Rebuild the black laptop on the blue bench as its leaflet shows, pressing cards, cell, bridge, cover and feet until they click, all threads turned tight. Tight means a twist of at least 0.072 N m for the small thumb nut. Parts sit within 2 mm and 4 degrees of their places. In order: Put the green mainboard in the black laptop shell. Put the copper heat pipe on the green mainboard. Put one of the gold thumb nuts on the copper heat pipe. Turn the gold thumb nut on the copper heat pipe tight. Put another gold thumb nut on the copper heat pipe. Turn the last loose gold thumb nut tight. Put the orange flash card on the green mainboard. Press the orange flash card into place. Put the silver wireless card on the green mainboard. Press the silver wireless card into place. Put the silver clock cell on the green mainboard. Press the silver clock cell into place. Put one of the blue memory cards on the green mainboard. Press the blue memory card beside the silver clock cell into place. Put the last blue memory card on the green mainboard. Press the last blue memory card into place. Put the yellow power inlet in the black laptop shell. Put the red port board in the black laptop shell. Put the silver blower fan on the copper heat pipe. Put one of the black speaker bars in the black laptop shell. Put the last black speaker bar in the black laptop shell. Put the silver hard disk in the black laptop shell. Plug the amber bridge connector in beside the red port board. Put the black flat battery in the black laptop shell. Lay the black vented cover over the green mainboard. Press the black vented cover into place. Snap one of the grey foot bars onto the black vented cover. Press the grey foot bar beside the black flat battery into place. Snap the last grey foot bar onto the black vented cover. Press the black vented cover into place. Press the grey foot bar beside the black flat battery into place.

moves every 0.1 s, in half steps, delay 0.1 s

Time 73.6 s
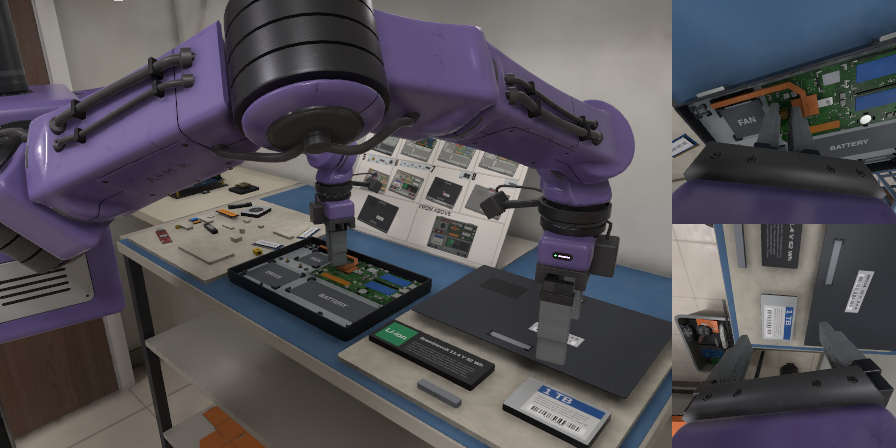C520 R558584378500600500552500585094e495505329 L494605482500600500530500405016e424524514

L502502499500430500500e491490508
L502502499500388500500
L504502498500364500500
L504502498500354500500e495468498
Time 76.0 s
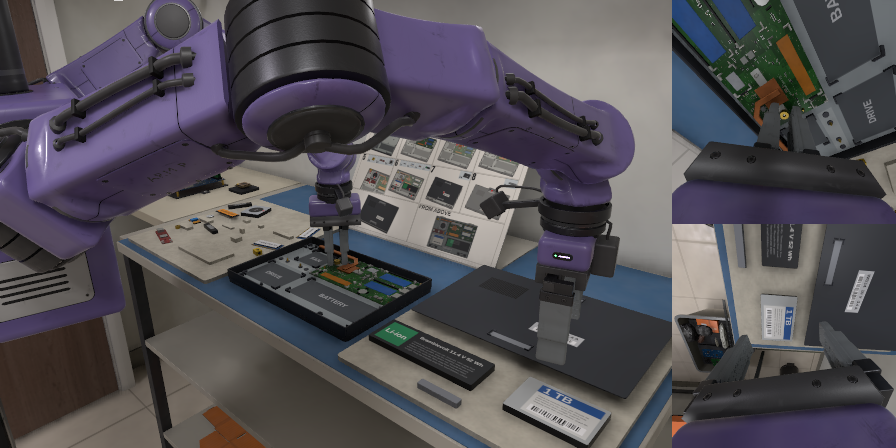C520 R558584378500600500552500585094e495505329 L494605482500600500403500477016e434494479

L502502499500350500500
L504502498500374500500
L504500498500418500500
hold
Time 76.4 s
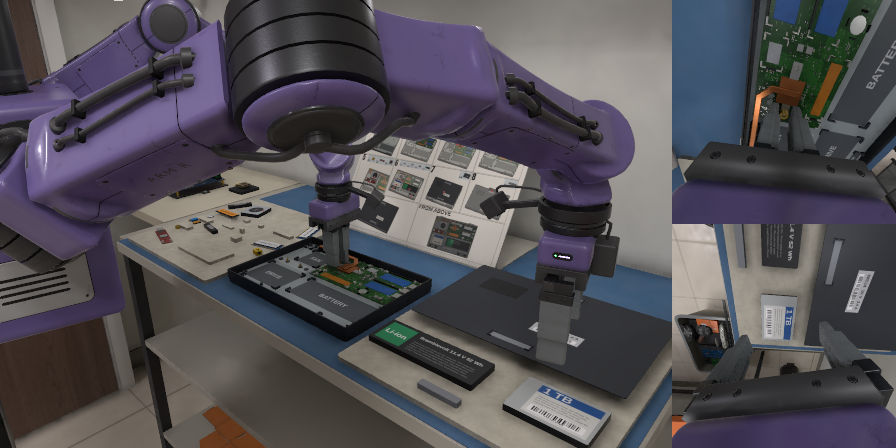C520 R558584378500600500552500585094e495505329 L494605482500600500438500422016e435494472

hold
hold
L501504502
L503504501501502502484
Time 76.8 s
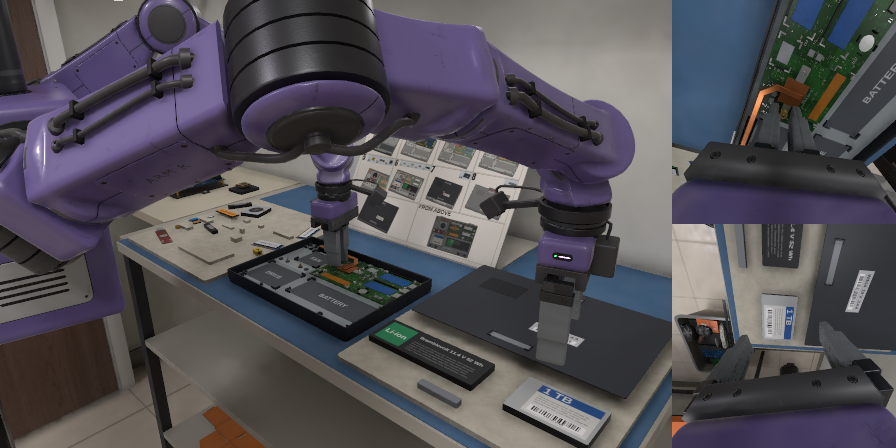C520 R558584378500600500552500585094e495505329 L494605482500600500446500416016e435494470

hold
hold
L503504501500500500500
L503504501500508500500
L503504501500546500500e492496536
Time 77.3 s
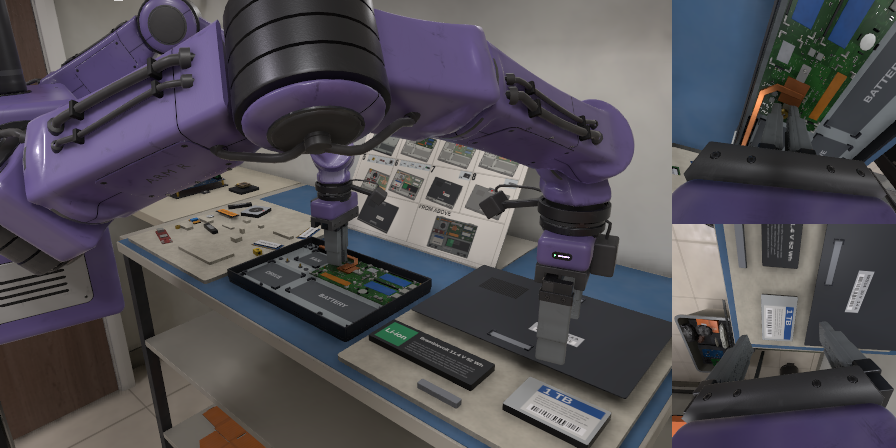C520 R558584378500600500552500585094e495505329 L494605482500600500446500416011e435494470

L502504499500590500500
L503504501500626500500
L504504500500644500500
L504504500500648500500e484504573
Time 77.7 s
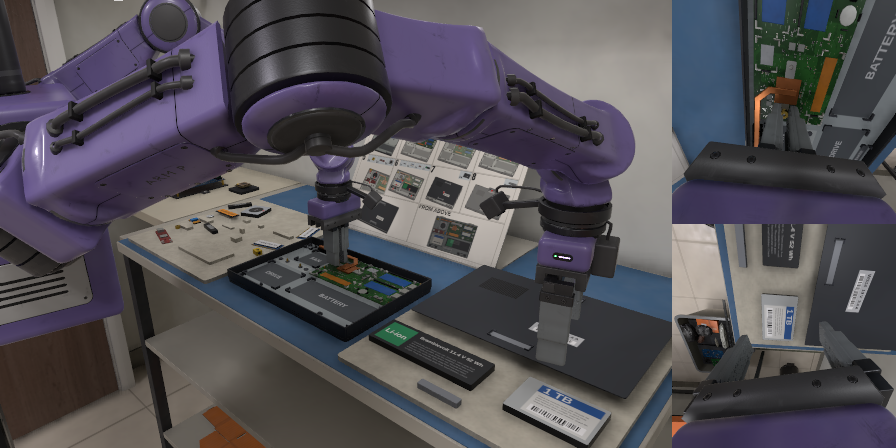C520 R558584378500600500552500585094e495505330 L494605482500600501413500450011e434494477

L504504500500650500500
L504504500500650500500
L504504500500652500500
L504504500500652500500e479520572
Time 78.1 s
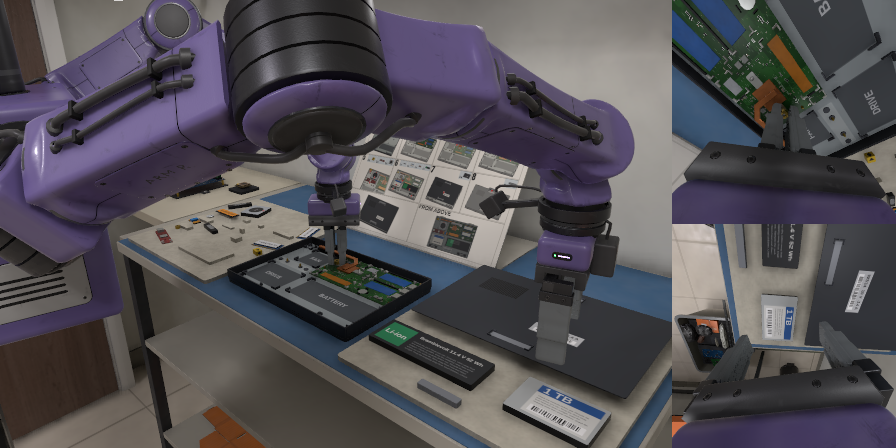C520 R558584378500600500552500585094e495505330 L494605482500600501405500530011e432496486

L504504498500650500500
L504504498500650500500
L504504498500650500500e478532571
L504504498500652500500
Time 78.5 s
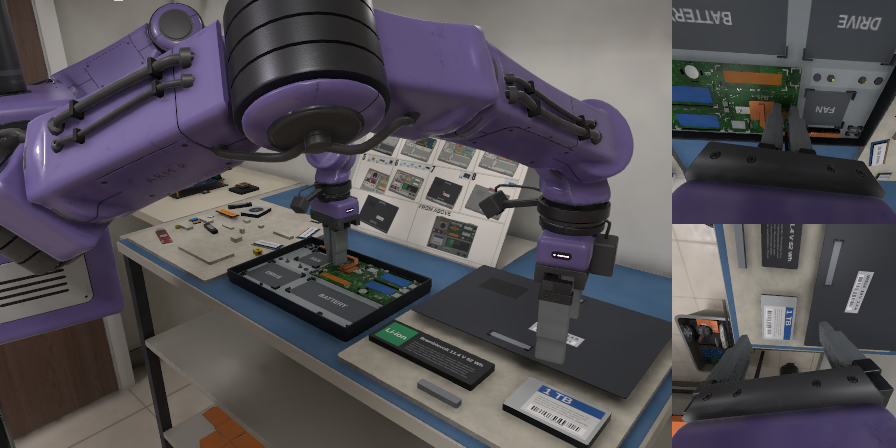C520 R558584378500600500552500585094e495505329 L494605482501600500449500586011e431499493

L504504498500652500500
L504504498500650500500e476544565
L504504498500650500500
L504504498500650500500
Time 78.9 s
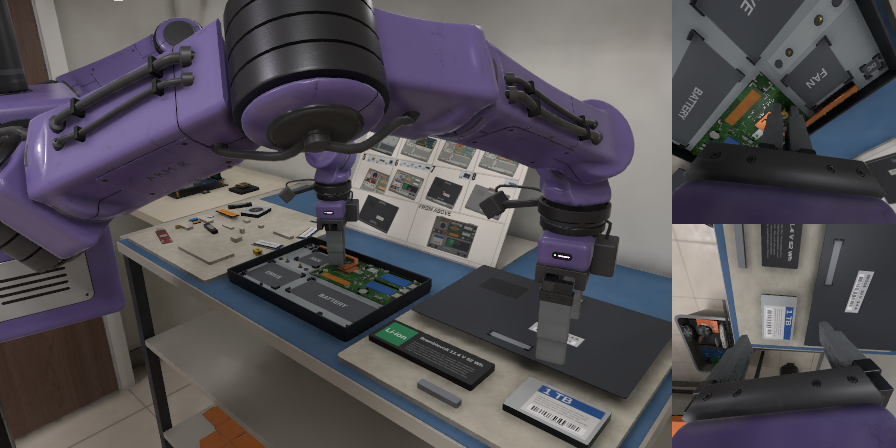C520 R558584378500600500552500585094e495505329 L494605482501600500539500592011e428506504

L504504498500652500500e477546552
L504504498500652500500
L504504498500652500500
L502504499500652500500e478544540
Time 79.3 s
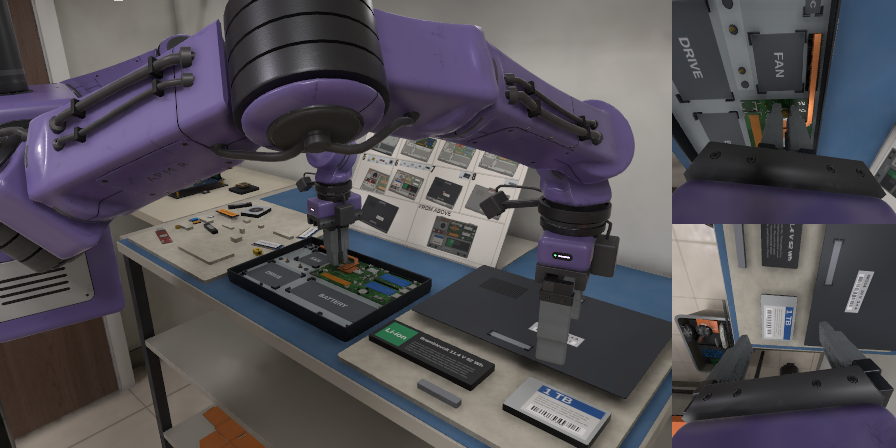C520 R558584378500600500552500585094e495505329 L495605482500600499594500533011e427513509

L502504499500652500500
L502504499500652500500e478544536
L502504499500652500500
L502504499500652500500e479542531
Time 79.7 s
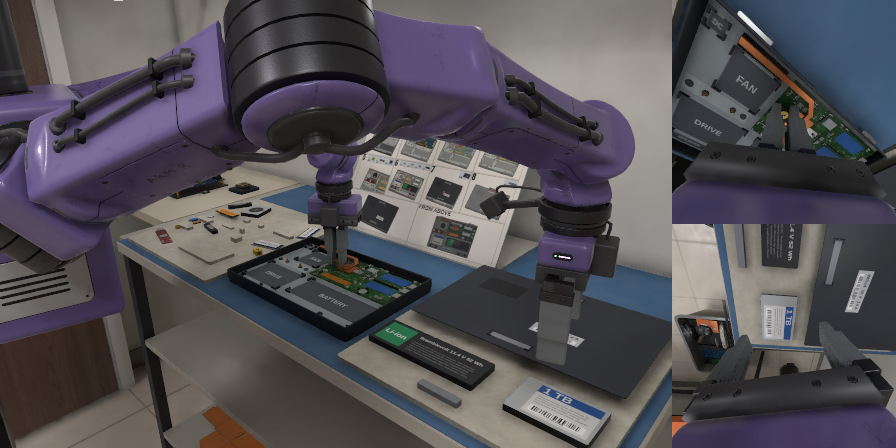C520 R558584378500600500552500585094e495505329 L495605482500600499588500453011e425519513

L501504497500644500500
L501504497500606500500
L501504497500562500500
hold
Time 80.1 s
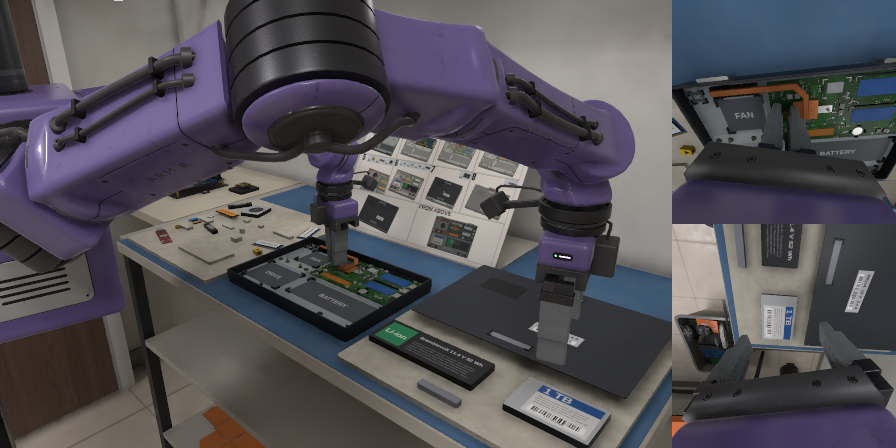C520 R559584378500600500552500585094e495505329 L495605482499600500536500407011e425524514

hold
hold
hold
L502504499500500500510
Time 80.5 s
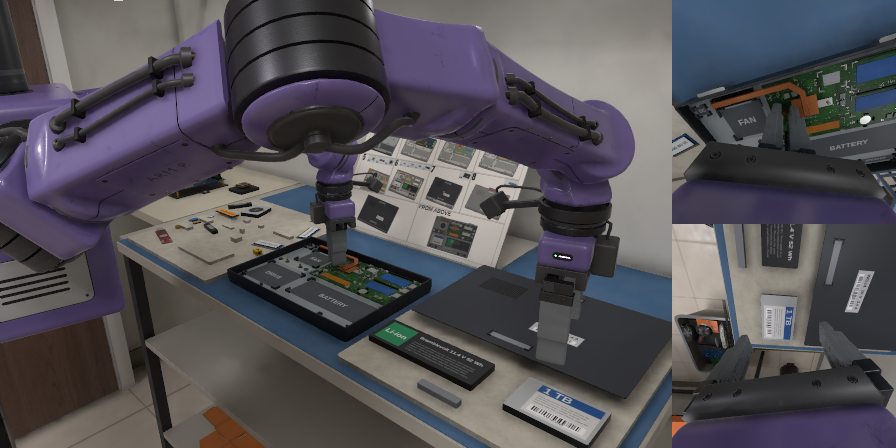C520 R558584378500600500552500585094e495505329 L495605482500600500530500405010e425524514

L502504499500500500506
hold
hold
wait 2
L503494497
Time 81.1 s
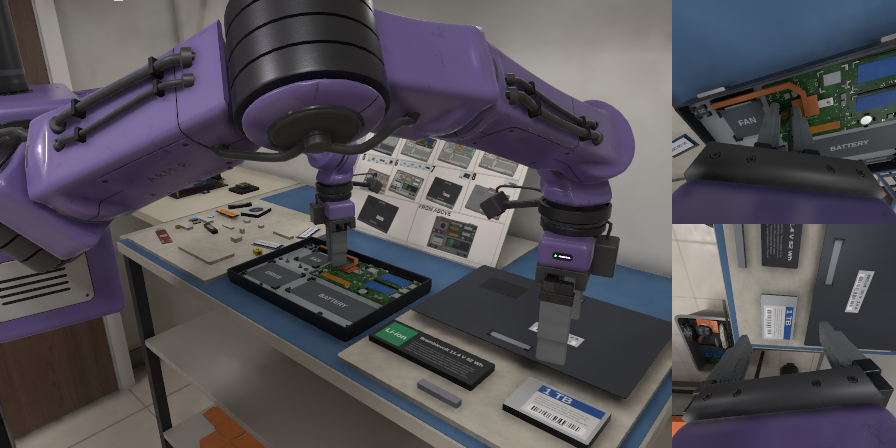C520 R559584378500600500552500585094e495505329 L494605482500600500530500405016e425524514

L503484497
L500470500
L496462502500498500500e473486523
L488460507500492500500
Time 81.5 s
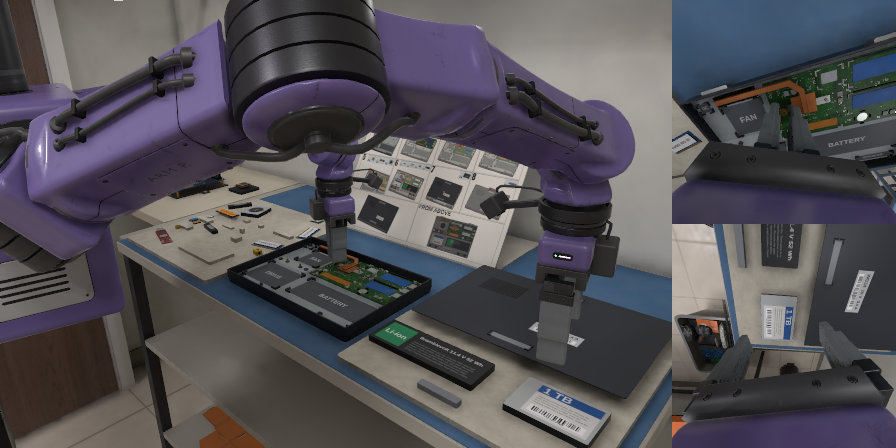C520 R559584378500600500552500585094e495505329 L494601482500600500530500405016e424522515

L480466513500478500500
L467474523500462500500
L450478535500446500500
L429478548501428502500
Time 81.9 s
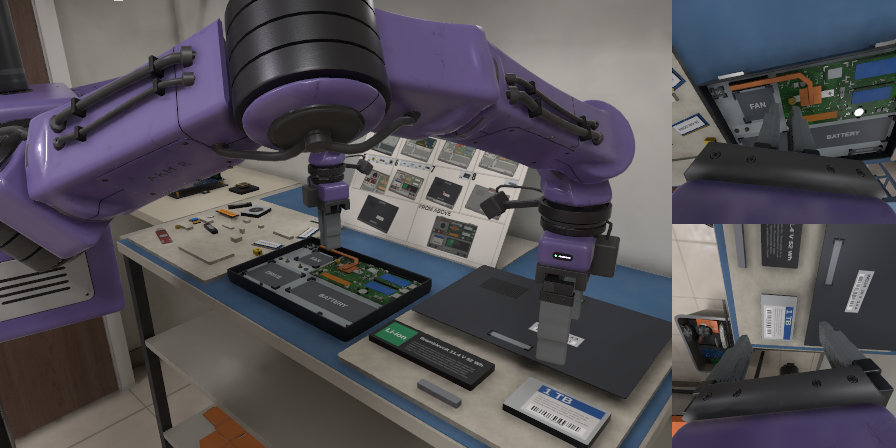C520 R559584378500600500552500585094e495505329 L489596486500600500546500411016e419518518

L413478560501410502500e393466560
L399478568499398503500
L390482572498390501500
L384484575498386501500
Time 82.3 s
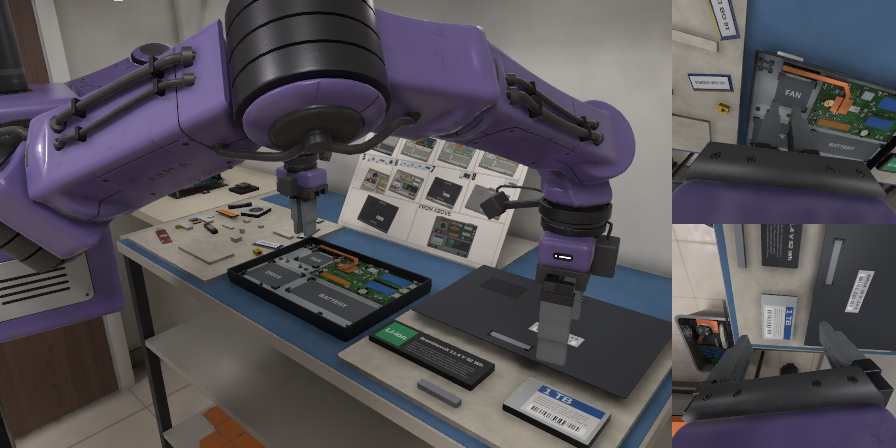C520 R559584378500600500552500585094e495505329 L475592496501600500584499445016e403511526

L382488576499384503500e348490542
L384492575499384503500e347506534
L386496574499384503500e342522528
L393498571501390502500e347534519
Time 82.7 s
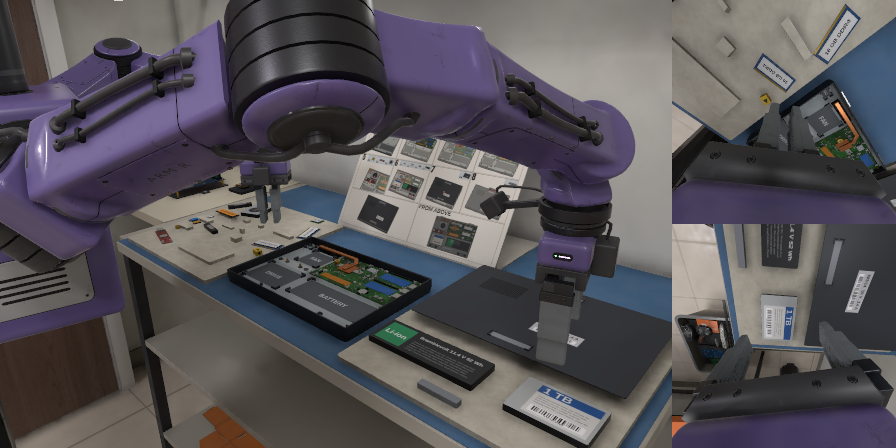C520 R558584378500600500552500585094e495505329 L456590509501600499600499506016e381510532

L401500563501400502500e361548511
L418502551501418502500e380558505
L435502541499434503500
L449504533499448503500
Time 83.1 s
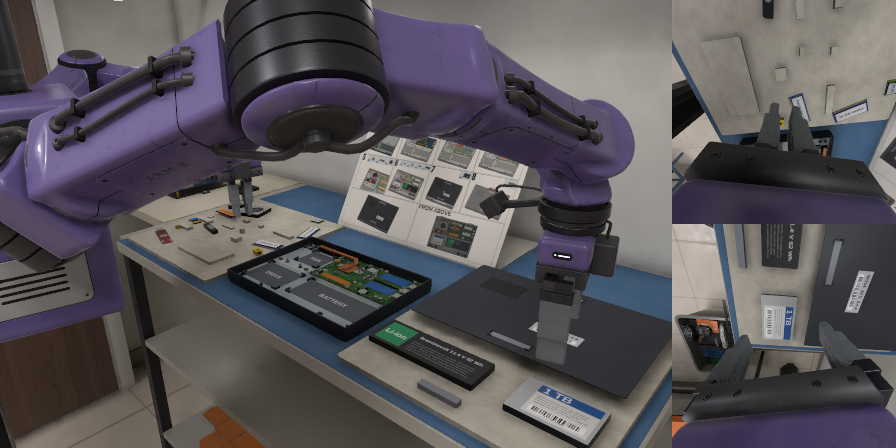C520 R558584378500600500552500585094e495505329 L441590518502600499585499553016e363516533

L460504528501456502500
L458504529501456502500
L450504535501448502500
L432504545501432502500
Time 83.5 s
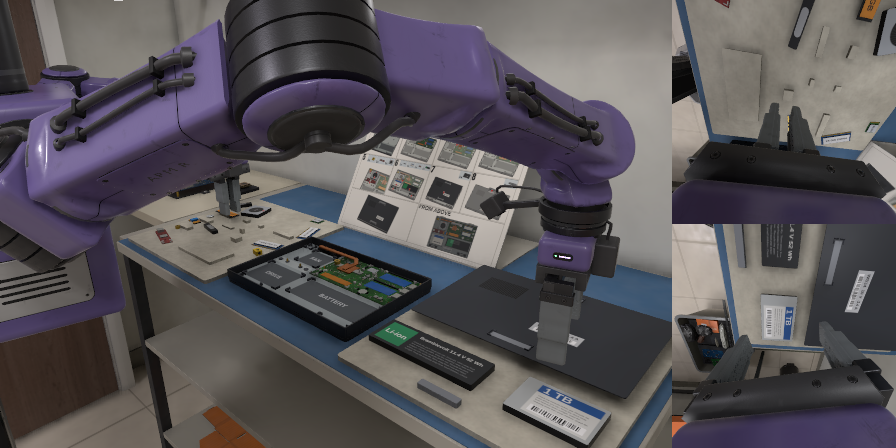C520 R559584378500600500552500585094e495505329 L434590523501600499569500573016e353523532

L417506556501416502500
L402512565501402502500
L392516573501392502500
L389520575499390503500
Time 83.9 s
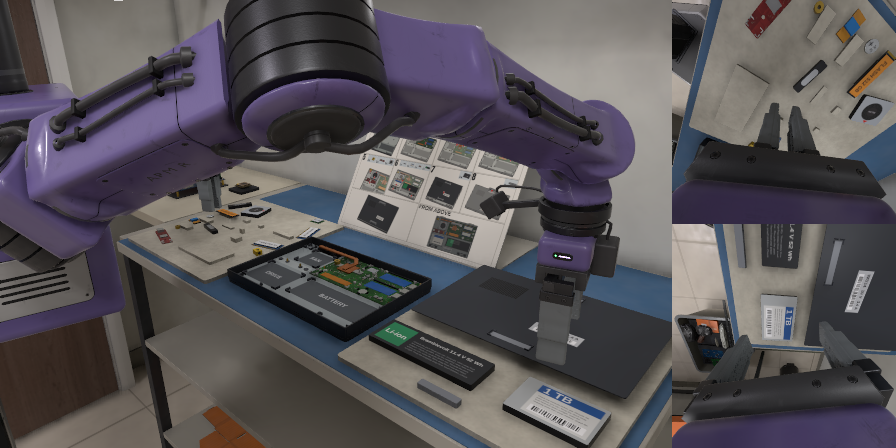C520 R558584378500600500552500585094e495505329 L422591531502600500533500594016e341538528

L390524572499392503500
L401524563500404504500
L415524555502416504500
L435522541502436504500
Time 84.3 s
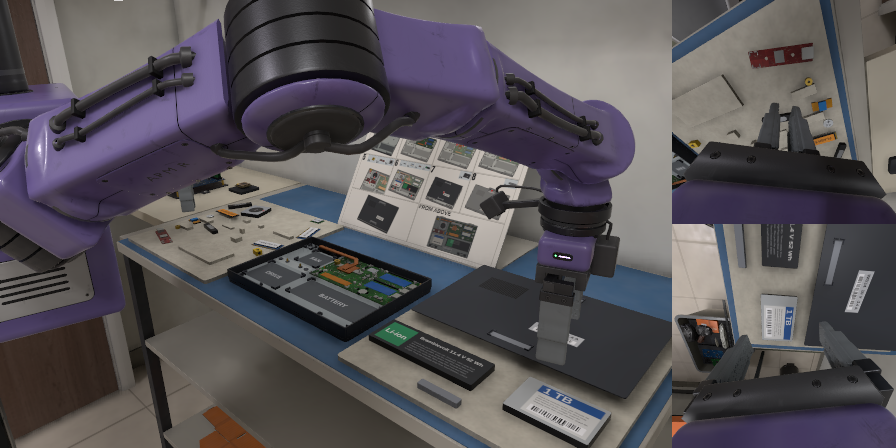C520 R558584378500600500552500585094e495505329 L404595544501600500472501596016e327554514

L456522528501454502500
L473524518501472502500e490526476
L485528511
L493528505
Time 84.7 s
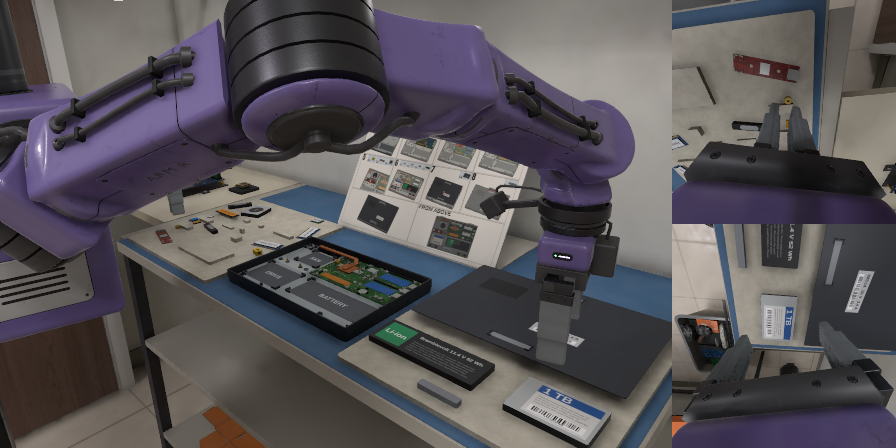C520 R558584378500600500552500585094e495505329 L398598547501600500453501588016e324556511

hold
hold
hold
hold
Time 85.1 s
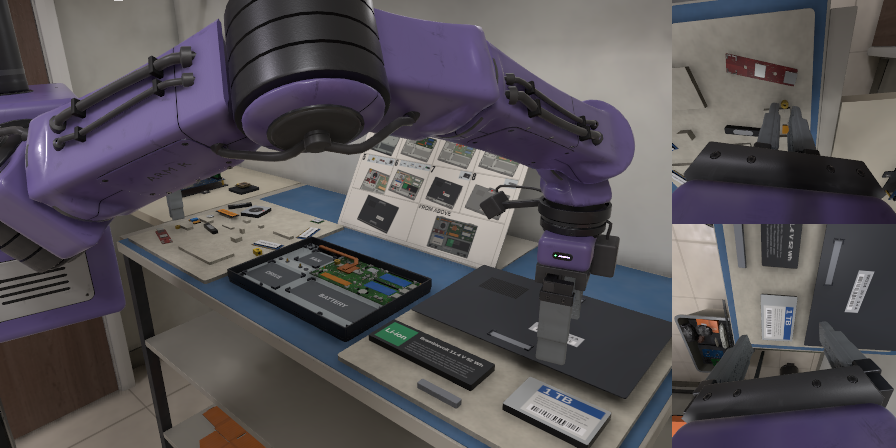C520 R558584378500600500552500585094e495505329 L398601548501600500452500588016e324558509

hold
hold
L499498498
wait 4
L501496497500498500497
L499494498
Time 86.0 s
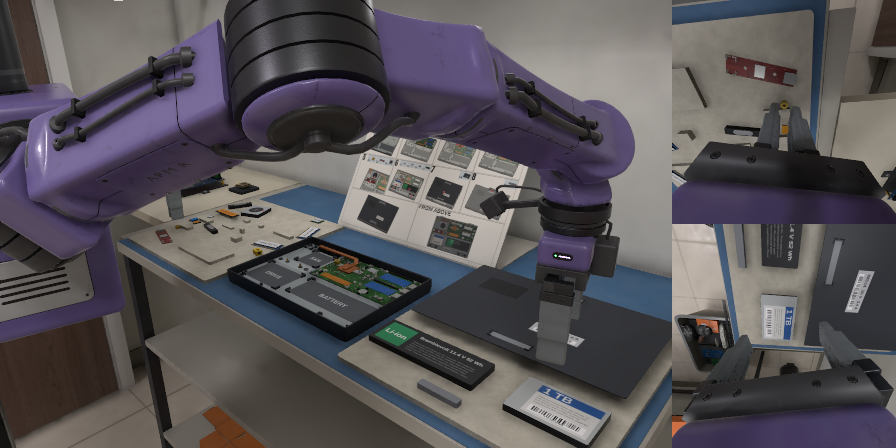C520 R558584378500600500552500585094e495505329 L397601548501600500452500588016e324558509

L501498497
L501502497
hold
hold
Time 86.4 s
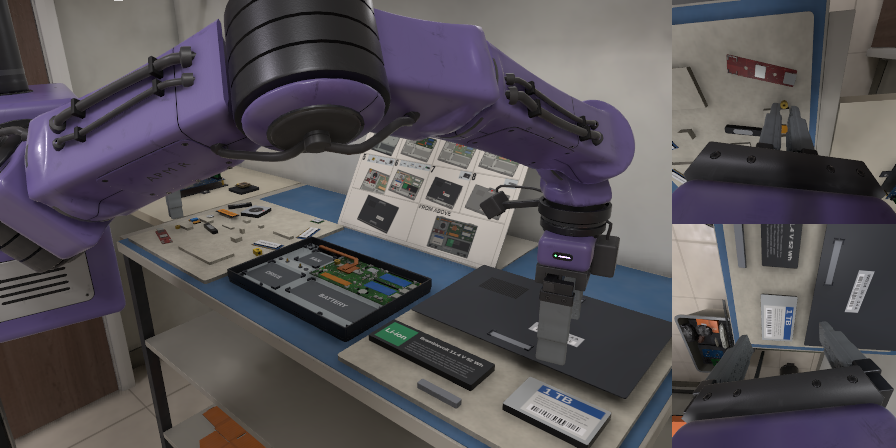C520 R558584378500600500552500585094e495505329 L397601548501600500451500587013e324558509

L502502499
hold
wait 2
L498502496501492502500
L498506495501484502500
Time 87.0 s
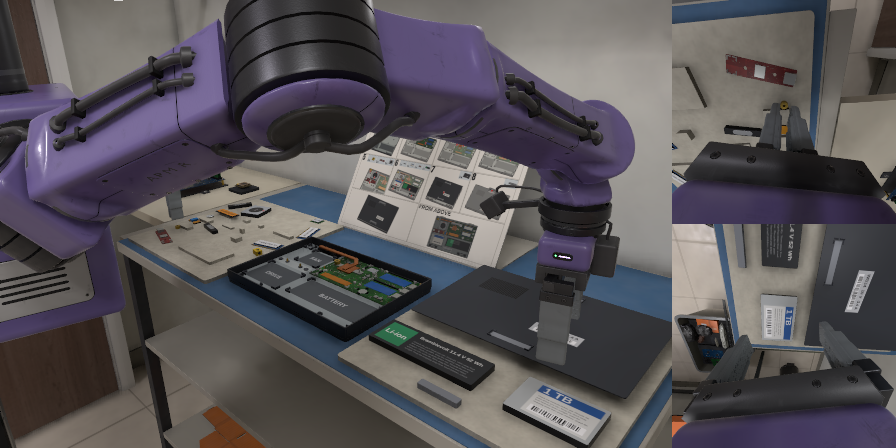C520 R559584378500600500552500585094e495505329 L397601548501600500451500587013e324558509

L494510492501472502500
L493514490500464500500
L492514491500464500500
L494512492500470500500
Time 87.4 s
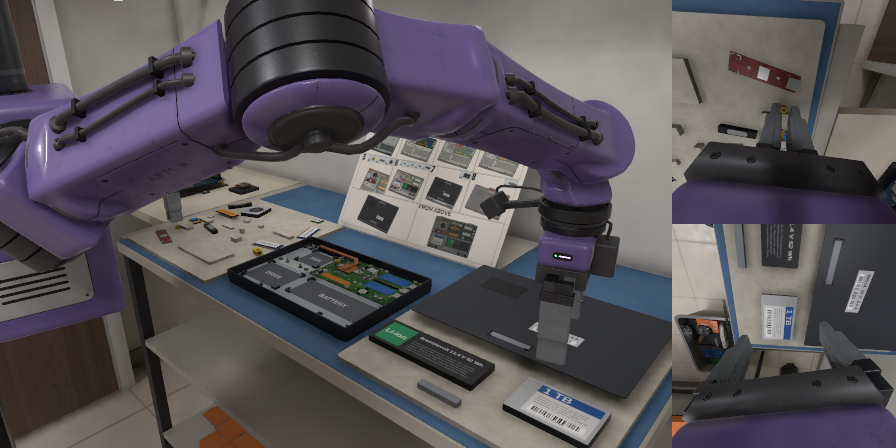C520 R559584378500600500552500585094e495505329 L396603547500600500437500578013e322558508

L498512495499480503500e499512492
L500514496e502514495
L501516497e501516493
L501518497500498500500e501514493
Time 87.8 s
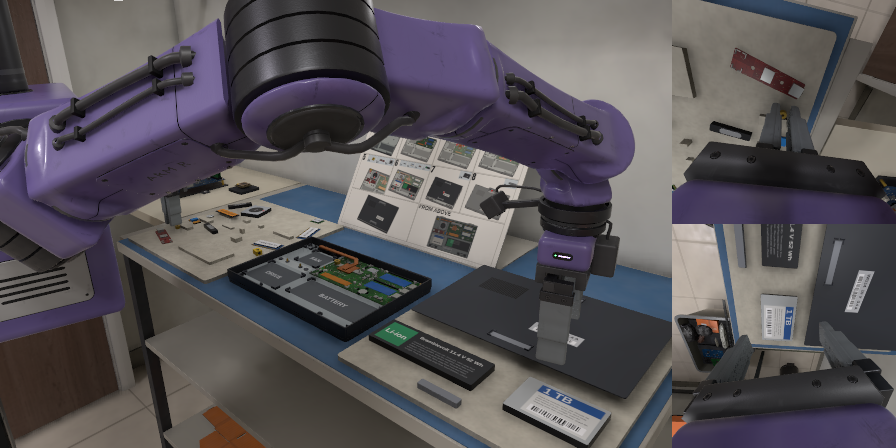C520 R559584378500600500552500585094e495505329 L395605546499600500430499572013e322558507

L501516497
L501512497
hold
L502504499
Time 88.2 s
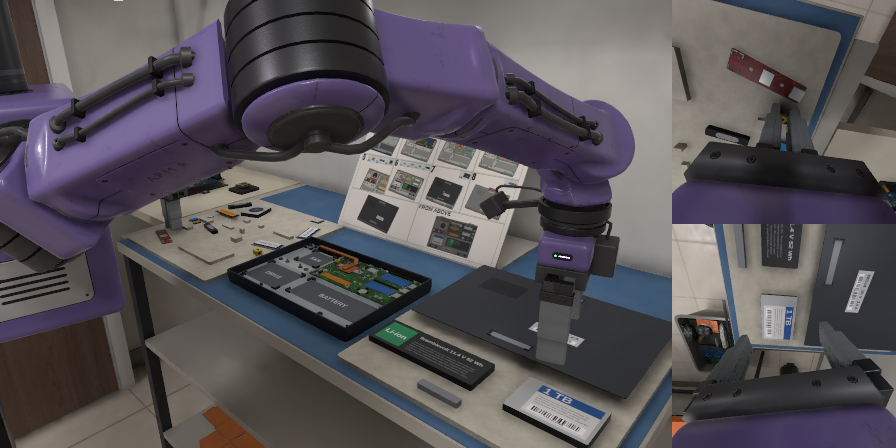C520 R558584378500600500552500585094e495505329 L395607546499600500430500571013e322559507

hold
hold
hold
L501500497500500500487
hold
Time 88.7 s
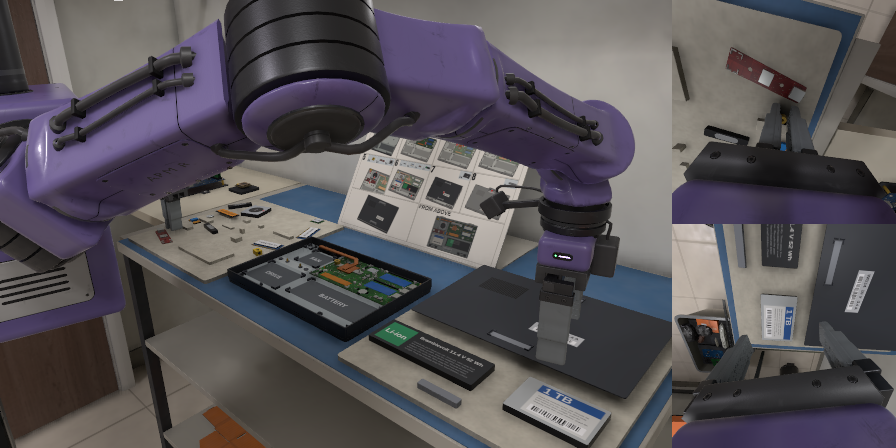C520 R558584378500600500552500585094e495505329 L395607547499600500430500571013e322559507

hold
hold
L501498497
L501490497
L503476497
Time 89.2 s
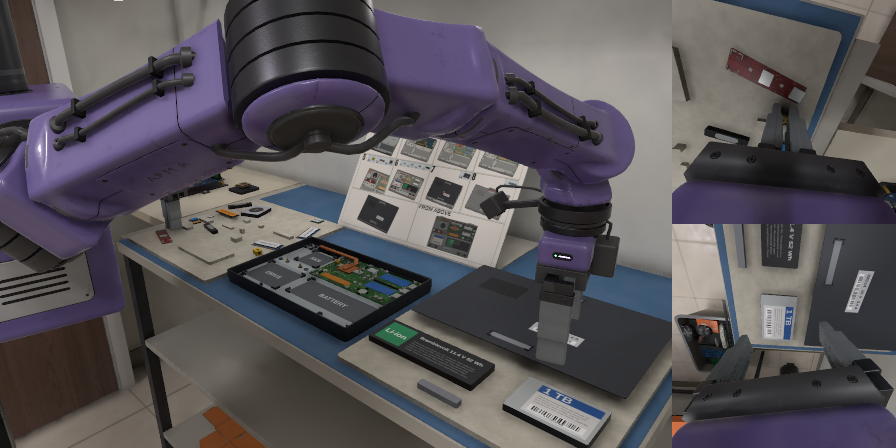C520 R558584378500600500552500585094e495505329 L395607546500600500430500571011e322559507

L507460495
L514448492
L530448478500496500500
L552456464500490500500
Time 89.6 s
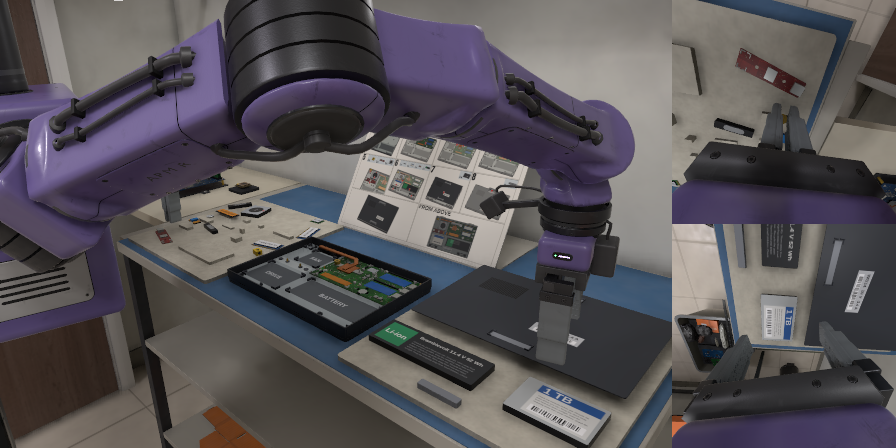C520 R558584378500600500552500585094e495505329 L396601546500600500430500571011e322557508

L580464443500484500500e535464550
L603468426500478500500
L622472414500476500500
L631476405500474500500
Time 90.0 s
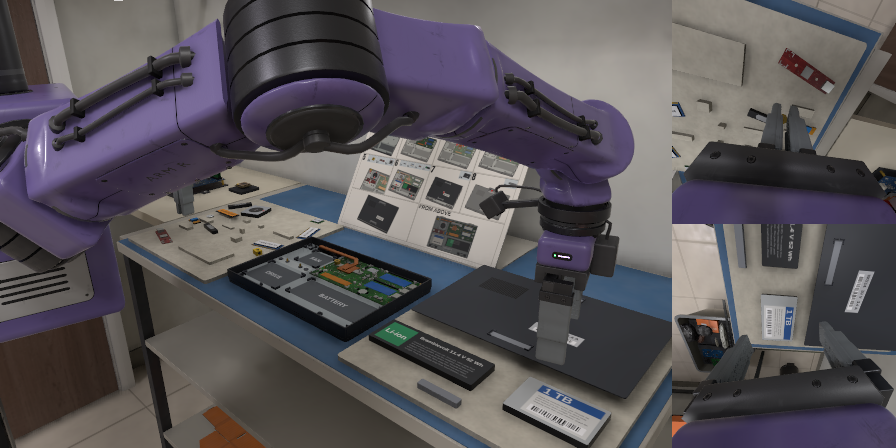C520 R558584378500600500552500585094e495505329 L411594536499600500423499564011e330546520

L636480401499472498500
L638484400499472498500
L637488403499472498500
L632492407499474498500
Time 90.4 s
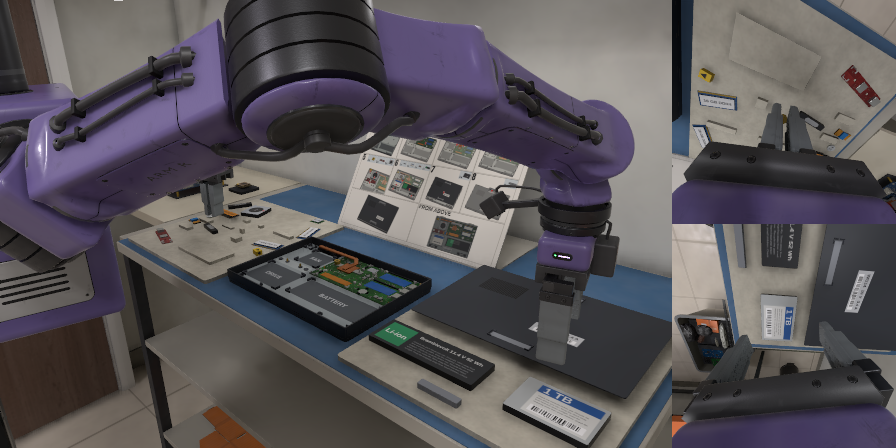C520 R558584378500600500552500585094e495505329 L432591520499600501414498551011e352526532

L615496419499478498500
L597498431498482496500
L573498448498486496500
L561498456498488496500e555486496
